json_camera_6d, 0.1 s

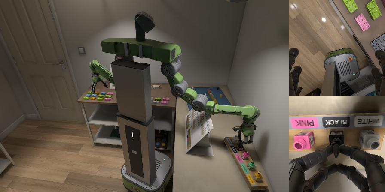R 681 311 1206, 14 85 52, -1 -52 85, 6, tips 18 -11 146, 18 11 145, -18 5 143, -18 -5 143. L -438 -69 1730, 5 84 54, 74 -40 54, 126, tips 18 74 147, 18 -74 147, -18 -74 147, -18 74 147. Base. Camera 1061, -5 -84 -54
{"right": {"position": [0.681, 0.311, 1.206], "rotation": [-0.991, 0.123, 0.058, -0.014, -0.519, 0.854], "gripper": 0.006, "thumb": [0.018, -0.011, 0.146], "index": [0.018, 0.011, 0.145], "middle": [-0.018, 0.005, 0.143], "ring": [-0.018, -0.005, 0.143]}, "left": {"position": [-0.438, -0.069, 1.730], "rotation": [-0.670, -0.371, 0.643, 0.741, -0.395, 0.544], "gripper": 0.126, "thumb": [0.018, 0.074, 0.147], "index": [0.018, -0.074, 0.147], "middle": [-0.018, -0.074, 0.147], "ring": [-0.018, 0.074, 0.147]}, "base": [0.000, 0.000, 0.000]}

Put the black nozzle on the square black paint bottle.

{"right": {"position": [0.682, 0.316, 1.208], "rotation": [-0.991, 0.124, 0.058, -0.015, -0.519, 0.855], "gripper": 0.000, "thumb": [0.018, 0.007, 0.136], "index": [0.018, -0.016, 0.131], "middle": [-0.018, -0.015, 0.132], "ring": [-0.018, 0.016, 0.131]}, "left": {"position": [-0.438, -0.069, 1.730], "rotation": [-0.670, -0.371, 0.643, 0.741, -0.395, 0.544], "gripper": 0.126, "thumb": [0.018, 0.074, 0.147], "index": [0.018, -0.074, 0.147], "middle": [-0.018, -0.074, 0.147], "ring": [-0.018, 0.074, 0.147]}, "base": [0.000, 0.000, 0.000]}
